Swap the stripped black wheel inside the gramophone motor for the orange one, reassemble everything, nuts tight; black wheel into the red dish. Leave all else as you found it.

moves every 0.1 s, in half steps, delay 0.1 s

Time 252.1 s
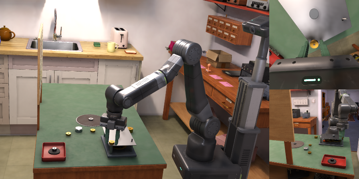C519 R492685594500600500599500489033e566578622

R502498501500392500500
R503498503500392500500
R503498503500392500500
R502498501500392500500
R502500501500392500500
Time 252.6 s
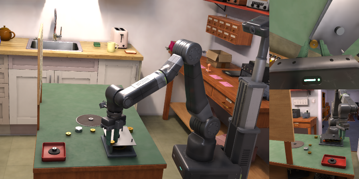C519 R492685594500600500560500580033e566578622

R502500501500392500500
R502498501500392500500
R502498501500392500500
R502498501500392500500
R502498501500392500500
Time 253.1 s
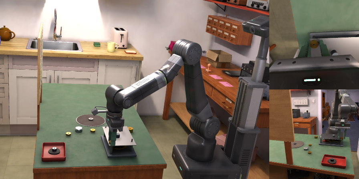C519 R492685594500600500462500592033e566578622

R502498501500392500500
R502498501500392500500
R502498501500392500500
R502500501500392500500
R503500503500392500500
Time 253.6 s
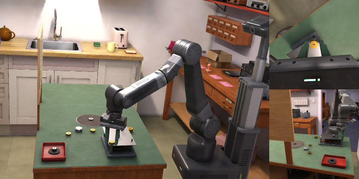C519 R492685594500600500401500514033e566578622

R503498503500392500500
R502498501500392500500
R502498501500392500500
R502498501500390500500
R502498501499390502500
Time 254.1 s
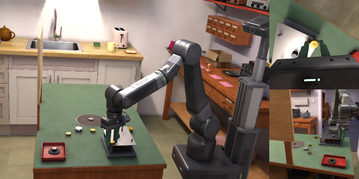C519 R492685594500600500438501421033e566578622

R502498501499392502500
R502498501500392500500
R502498501500400500500
R502500501500438500500
hold
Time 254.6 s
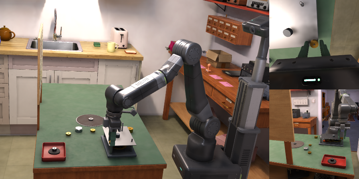C519 R492685594500600500530500405033e566578622

hold
R503498500500500500477
hold
R503498503
hold
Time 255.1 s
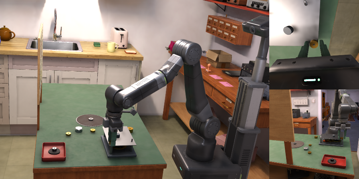C519 R492685594500600500534500406033e566578622

hold
hold
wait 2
R502498501500546500500
R502498501500592500500
R502498501500608500500
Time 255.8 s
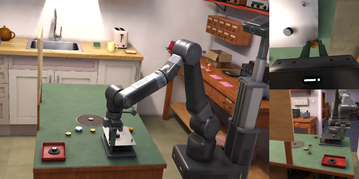C519 R492685594500600500520500402024e566578622

R502498501500608500500
R502498501500608500500
R502498501500608500500
R500498503500608500500
R500498503500608500500
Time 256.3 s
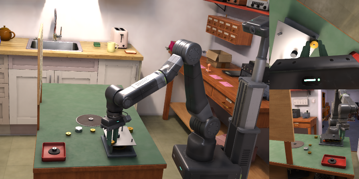C519 R492685594500600500426500433024e566578622

R500498503500608500500
R502498501500608500500
R502498501500608500500
R502498501500608500500
R502498501500608500500
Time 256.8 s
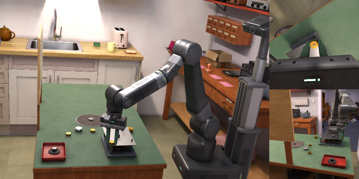C519 R492685594500600500405500530024e566578622

R502498501500610500500
R502498501500610500500
R502498501500608500500
R502498501500608500500
R502498501500608500500
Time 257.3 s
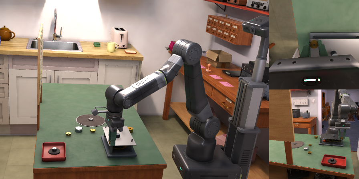C519 R492685594500600500478500598024e566578622

R502498501500608500500
R502498501500608500500
R502498501500608500500
R502498501500608500500
R502498501500608500500
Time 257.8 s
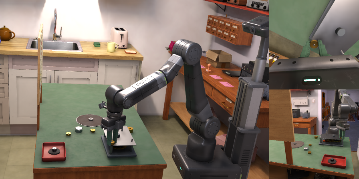C519 R492685594500600500573500569024e566578622

R502498501500608500500
R502498501500608500500
R502498501500608500500
R502498501500608500500
R502498501500602500510
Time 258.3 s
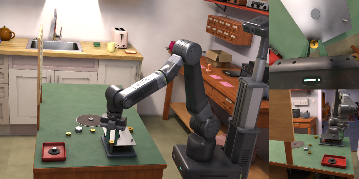C519 R492685594500600500596500472024e566578622

R502498501500564500509
hold
hold
R502498501500492500500
R502498501500454500500
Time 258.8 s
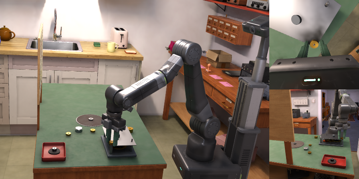C519 R492685594500600500572500430034e566578622

R503498503500412500500
R503500503500394500500
R502498501500392500500
R502498501500392500500
R502498501498392499500
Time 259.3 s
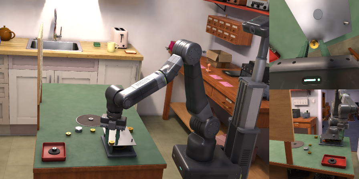C519 R492685594500600501600500499033e566578622

R502498501498392499500
R502500501500392500500
R502500501500392500500
R502498501500392500500
R502498501500392500500
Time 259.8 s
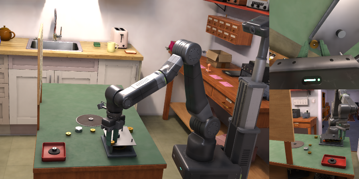C519 R492685594500600500551500586033e566578622

R503498503500392500500
R503498503500392500500
R502498501500392500500
R502498501500392500500
R502498501500392500500
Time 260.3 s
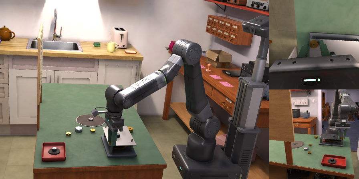C519 R492685594500600500452500588033e566578622

R502498501500392500500
R502498501500392500500
R502500501500392500500
R502498501500392500500
R502498501500392500500
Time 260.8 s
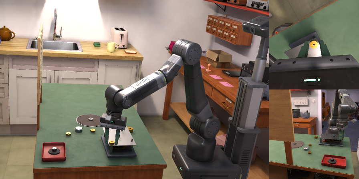C519 R492685594500600500400500503033e566578622

R502498501500392500500
R502498501500392500500
R502498501498392499500
R503498503498392499500
R503500503499392502500
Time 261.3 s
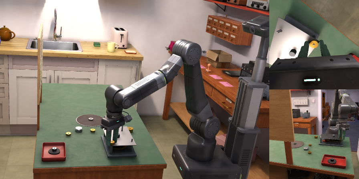C519 R492685594501600500447500415033e566578622

R503498500499392502500
R503498500500398500500
R502498501500438500500
R502498501500480500500
hold
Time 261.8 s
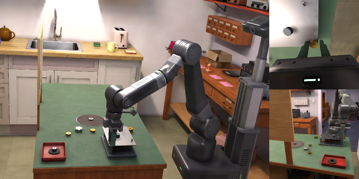C519 R492685594500600500532500405033e566578622

R502500501500500500477
hold
hold
hold
hold
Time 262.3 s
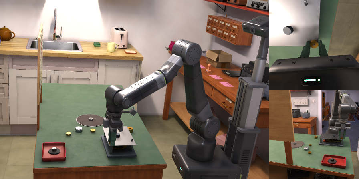C519 R492685594500600500533500406024e566578622

hold
R503498503499534502500
R503498503499568502500
R503498503500578500500
R502498501500580500500
R502498501500580500500
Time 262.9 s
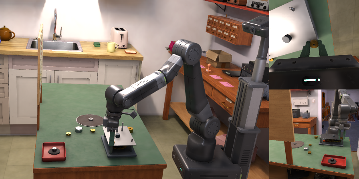C519 R492685594500600500494500400024e566578622

R502498501500580500500
R502498501500580500500
R502498501500576500500
R502498501500558500500
R502498501500540500500
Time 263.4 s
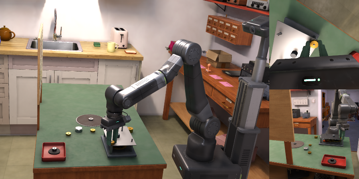C519 R492685594500600500428500431024e566578622

R502498501500530500500
R502498501500492500500
hold
hold
hold
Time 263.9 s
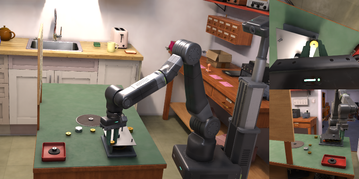C519 R492685594500600500419500441023e566578622

hold
R502498501500516500500
R502498501499532502500
R502498501499526502500
hold
hold
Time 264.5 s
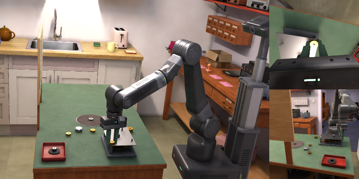C519 R492685594500600500412500452023e566578622

R502498501500522500500
R502498501500538500500
R502498501500528500500
hold
hold
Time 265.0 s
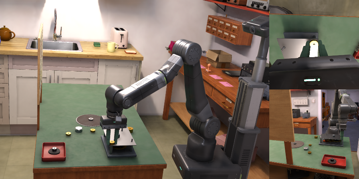C519 R492685594500600500405500467024e566578622

R502498501500528500500
R502498501500546500500
R502498501500534500500
hold
hold
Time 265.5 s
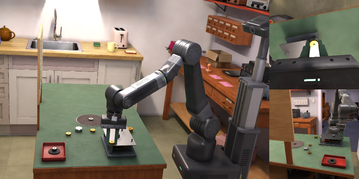C519 R492685594500600500401500488024e566578622

R500498500500504500515
hold
hold
hold
hold
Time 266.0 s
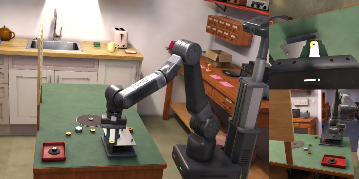C519 R492685594500600500401500489024e566578622

hold
hold
hold
R503480503
R502462504499498502504
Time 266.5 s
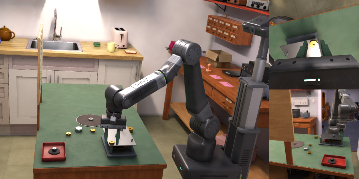C519 R492685594500600500400500490039e566578622

R489458512499492502500
R473468524500486500500
R449482540500476500500
R431494554500468500500
R425504562500464500500
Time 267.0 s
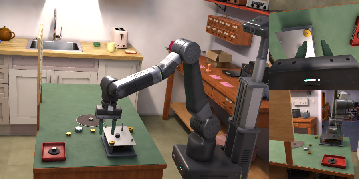C519 R483677601500600500403500476043e565578625

R425510562502462501500
R425516562502462501500
R425520562500464500500
R425522562500464500500
R426524560500462503500
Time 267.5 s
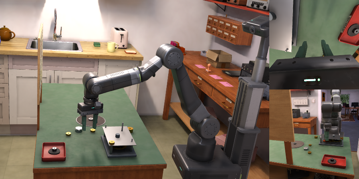C519 R462681618501600500418500443043e548586628

R425528559500464503500
R427532559500464500500
R431536554500466500500
R439536548500470503500
R460534534500480503500
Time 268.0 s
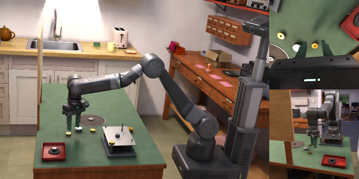C519 R441690633500600500441500419043e530600633

R477528520500488500500
R492514509
R500504503
R503498500500500503500
hold
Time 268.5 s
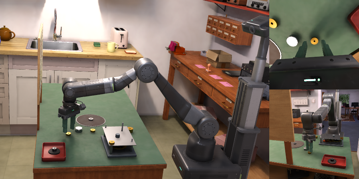C519 R436695637500600500448500414043e524607635

hold
hold
hold
R501498498
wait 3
R501512498
R501526498
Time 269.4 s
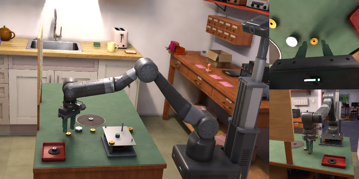C519 R436696637500600500448500414043e524606635

R501528498
R503520500
R502510501
hold
hold
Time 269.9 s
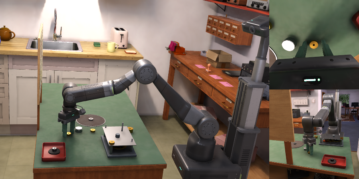C519 R436702637500600500448500414043e523609635

R503498500500500500467
hold
hold
hold
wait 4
R503486500
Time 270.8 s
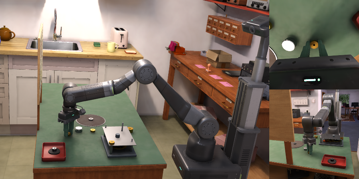C519 R436702637500600500448500414023e523609635

R504472498
R519462493500496500500
R539460486500488500500
R562454475500480500500
R580454466501474498500
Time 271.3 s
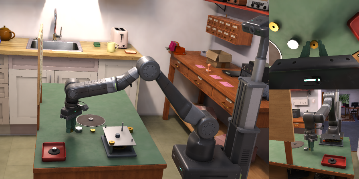C519 R440695635500600500452500412023e527603634

R590458461501470498500
R594462463500470500500
R594464463500470500500
R594466463498468499500
R594470463498468499500
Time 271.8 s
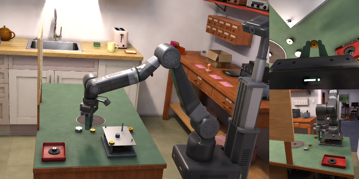C519 R464683625499600500478500403023e548585632

R594472463500468500500
R595474461501468498500
R595478461500468497500
R595482461498468499500
R597486462500470500500
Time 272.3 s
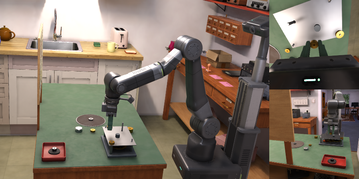C519 R490676614500600500509500400023e570574632

R594494463500470500500
R586506466498472499500
R561518476498480499500
R535524488498488499500
R512516495
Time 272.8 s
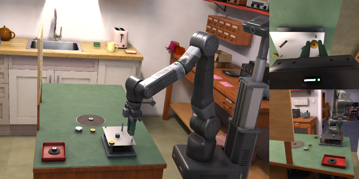C519 R514677605500600500535500406023e586569635

R503504500
hold
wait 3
R499500502
hold
hold
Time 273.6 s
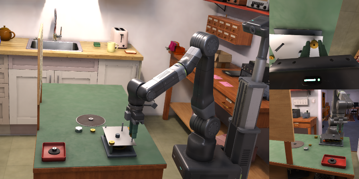C519 R515679604500600500537500407023e586569634

hold
R502502501
R502506501
R502508501
R502510501
R500510503
